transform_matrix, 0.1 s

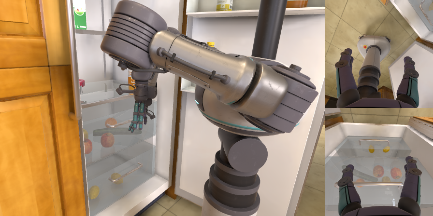R 336 -332 645, 23 -14 -96, 47 88 -1, 83, tips 0 -50 96, 8 49 97, -8 49 97. L 273 -41 789, 0 0 -100, 0 -100 0, 83, tips 0 50 96, 8 -49 97, -8 -49 97. Camera 173 512 1003, 7 -95 -30, -100 -9 4
right matrix: -0.851 0.471 0.233 0.336 0.451 0.882 -0.136 -0.332 -0.270 -0.011 -0.963 0.645; gripper: 0.083; thumb: 0.000 -0.050 0.096; index: 0.008 0.049 0.097; middle: -0.008 0.049 0.097
left matrix: 1.000 0.001 0.000 0.273 0.001 -1.000 0.000 -0.041 0.000 0.000 -1.000 0.789; gripper: 0.083; thumb: 0.000 0.050 0.096; index: 0.008 -0.049 0.097; middle: -0.008 -0.049 0.097

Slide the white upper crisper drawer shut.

done
